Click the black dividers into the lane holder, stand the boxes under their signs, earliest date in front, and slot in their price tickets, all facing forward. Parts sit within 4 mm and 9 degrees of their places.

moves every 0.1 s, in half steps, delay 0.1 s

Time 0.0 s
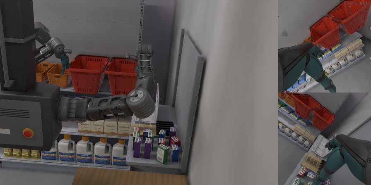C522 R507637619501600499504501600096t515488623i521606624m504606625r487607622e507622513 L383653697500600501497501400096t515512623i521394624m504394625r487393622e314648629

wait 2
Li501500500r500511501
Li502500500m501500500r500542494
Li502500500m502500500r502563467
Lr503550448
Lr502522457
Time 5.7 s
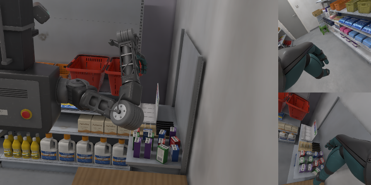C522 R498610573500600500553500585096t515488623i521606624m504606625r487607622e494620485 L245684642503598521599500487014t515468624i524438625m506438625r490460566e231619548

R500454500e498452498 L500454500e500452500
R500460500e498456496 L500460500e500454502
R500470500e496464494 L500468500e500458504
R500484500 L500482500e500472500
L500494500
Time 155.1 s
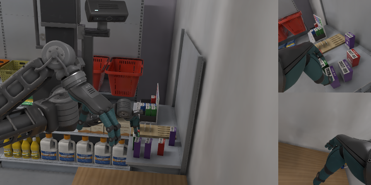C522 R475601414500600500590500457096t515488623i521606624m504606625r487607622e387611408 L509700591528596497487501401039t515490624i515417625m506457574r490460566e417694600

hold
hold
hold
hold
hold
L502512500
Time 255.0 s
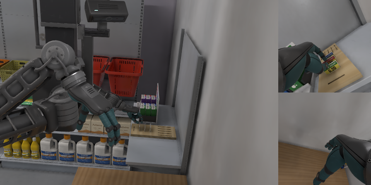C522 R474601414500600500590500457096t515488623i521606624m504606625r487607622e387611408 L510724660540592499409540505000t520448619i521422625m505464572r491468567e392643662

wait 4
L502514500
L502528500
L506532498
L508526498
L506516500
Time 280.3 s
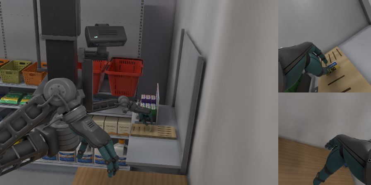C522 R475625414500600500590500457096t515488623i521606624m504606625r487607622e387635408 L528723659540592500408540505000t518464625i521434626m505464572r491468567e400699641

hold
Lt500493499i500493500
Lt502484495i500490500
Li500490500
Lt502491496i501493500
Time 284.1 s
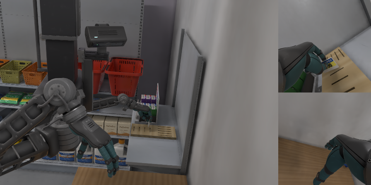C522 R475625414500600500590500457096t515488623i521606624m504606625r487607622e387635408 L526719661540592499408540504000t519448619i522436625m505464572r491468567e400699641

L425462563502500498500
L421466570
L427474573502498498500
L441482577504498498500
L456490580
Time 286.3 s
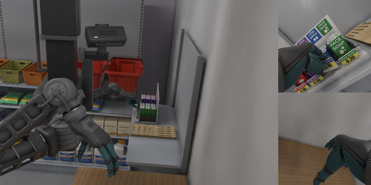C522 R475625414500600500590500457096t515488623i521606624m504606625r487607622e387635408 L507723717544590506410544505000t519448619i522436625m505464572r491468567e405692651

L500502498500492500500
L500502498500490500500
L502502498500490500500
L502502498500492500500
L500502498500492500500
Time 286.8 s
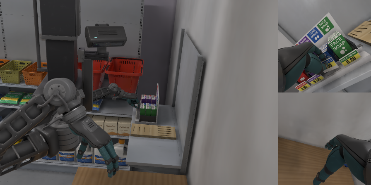C522 R474625414500600500590500457096t515488623i521606624m504606625r487607622e387635408 L507723716543590509410544498000t519448619i522436625m505464572r491468567e403693650

L500502498498490500500
L500502498498490500500
L502502498500492500500
L502502498500492500500
L502502498500492500500
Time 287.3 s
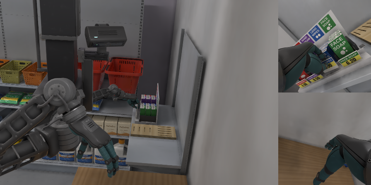C522 R474625414500600500590500457096t515488623i521606624m504606625r487607622e387635408 L508723716542590512410544491000t519448619i522436625m505464572r491468567e401693648

hold
hold
hold
L498504500500498500500
L496508500
L498510500
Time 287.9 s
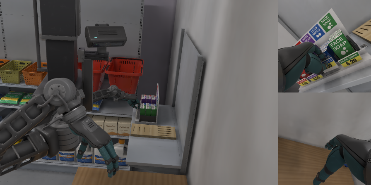C522 R475625414500600500590500457096t515488623i521606624m504606625r487607622e387635408 L508724716542590513411544488000t519448619i522436625m505464572r491468567e400693648

L500508502
L500508502
L500510500
L500508498
hold
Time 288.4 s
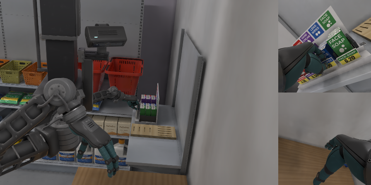C522 R474625414500600500590500457096t515488623i521606624m504606625r487607622e387635408 L507726716542590513411544487000t519448619i522436625m505464572r491468567e400694647

hold
L500506504494504500500
L500510506488506503500
L502512506486508503500
L502508506486508503500
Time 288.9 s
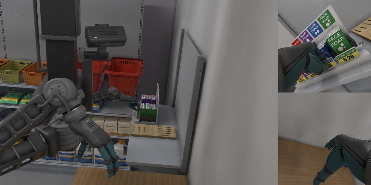C522 R474625414500600500590500457096t515488623i521606624m504606625r487607622e387635408 L507728716542590509410543488000t519448619i522436625m505464572r491468567e402694648

hold
L500502502496502500500
hold
hold
Lt500511504i500497500
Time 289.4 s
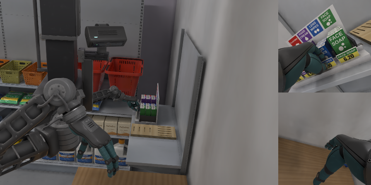C522 R474625414500600500590500457096t515488623i521606624m504606625r487607622e387635408 L508729717541591501410541488000t519448619i522436625m505464572r491468567e405693650

Lt501524507i500494500
Lt501533507i500493500
Lt500516503i500497500
Lt499497499i500502500
Lt499487498
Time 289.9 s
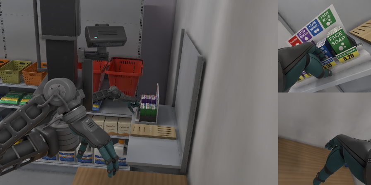C522 R474625414500600500590500457096t515488623i521606624m504606625r487607622e387635408 L508729717541591501410541488013t519476626i522430625m505464572r491468567e405693650

Lt499490498i500503500
Lt499495499
Li499501501
hold
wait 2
L500480500
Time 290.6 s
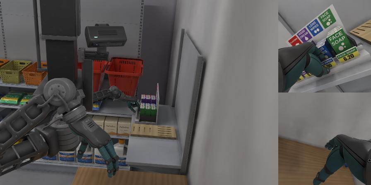C522 R474625414500600500590500457096t515488623i521606624m504606625r487607622e387635408 L508729717541591501410541488000t518464624i521434626m505464572r491468567e405693650

L500460500
L490448500
L478450503
L460454502
L448458502
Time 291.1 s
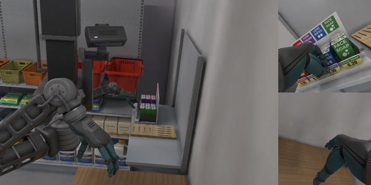C522 R475625414500600500590500457096t515488623i521606624m504606625r487607622e387635408 L506720717541591502410541488000t518463624i521434626m505464572r491468567e401690652

L454476502
L470496501500502500500
L486504501
hold
hold
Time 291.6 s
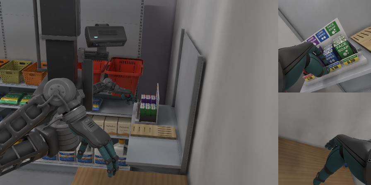C522 R475625414500600500590500457096t515488623i521606624m504606625r487607622e387635408 L496715717541591501409541489000t518463624i521434626m505464572r491468567e396689650

hold
L488476501t497513500i496498499m501494501r500493498
L476450501t497524500i495485499
L468436501t498525500i496482500m500495501r499494500
L472442501t499516500i497486500m500497502
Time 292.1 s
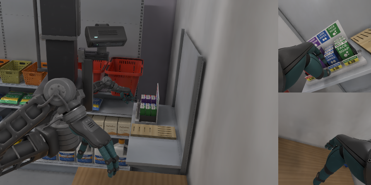C522 R475625414500600500590500457096t515488623i521606624m504606625r487607622e387635408 L494711717541591501409541489015t516475624i517430625m506460573r491462565e394688650

L484464501i499494500
L494486500
hold
hold
hold
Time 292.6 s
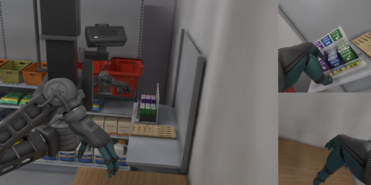C522 R475625414500600500590500457096t515488623i521606624m504606625r487607622e387635408 L490703717541591501409541489040t515491624i515416625m506457575r490460567e391685650

hold
hold
hold
hold
hold
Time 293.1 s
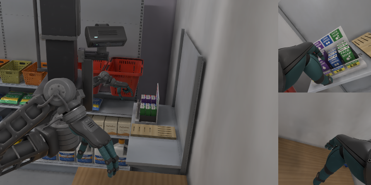C522 R474625414500600500590500457096t515488623i521606624m504606625r487607622e387635408 L490703717541591501409541489040t515491624i515416625m506457575r490460567e391685650

hold
hold
hold
hold
hold
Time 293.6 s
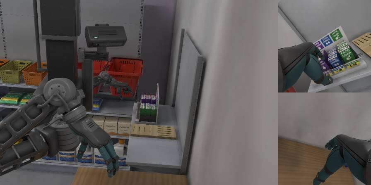C522 R474625414500600500590500457096t515488623i521606624m504606625r487607622e387635408 L490703717541591501409541489040t515491624i515416625m506457575r490460567e391685650

done
